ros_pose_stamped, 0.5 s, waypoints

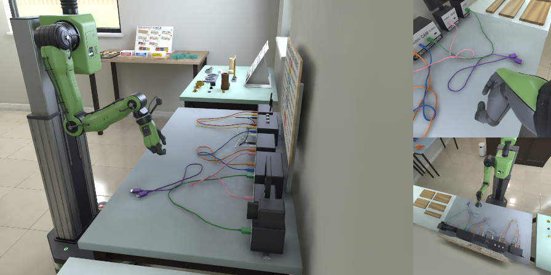R 494 -166 82, 30 55 -78, 25 -83 -49, 9, tips 17 30 107, 17 65 108, 6 44 74, -10 41 66. Base. Camera 914 -1302 663, -19 89 -41, 98 21 0
pose: {position: {x: 0.4939, y: -0.1661, z: 0.0819}, orientation: {x: -0.939, y: -0.080, z: -0.186, w: 0.277}}
gripper: {position: 0.0094}
thumb: {thumb_x: 0.0169, thumb_y: 0.0298, thumb_z: 0.1065}
index: {index_x: 0.0174, index_y: 0.0646, index_z: 0.1083}
middle: {middle_x: 0.0063, middle_y: 0.0438, middle_z: 0.0736}
ring: {ring_x: -0.0102, ring_y: 0.0405, ring_z: 0.0659}
base: {forward: 0.0000, left: 0.0000, turn_left: 0.000}

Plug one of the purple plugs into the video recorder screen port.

pose: {position: {x: 0.5292, y: -0.1699, z: 0.0653}, orientation: {x: -0.910, y: -0.341, z: -0.134, w: 0.193}}
gripper: {position: 0.0096}
thumb: {thumb_x: 0.0169, thumb_y: 0.0300, thumb_z: 0.1064}
index: {index_x: 0.0172, index_y: 0.0645, index_z: 0.1082}
middle: {middle_x: 0.0063, middle_y: 0.0441, middle_z: 0.0730}
ring: {ring_x: -0.0102, ring_y: 0.0406, ring_z: 0.0660}
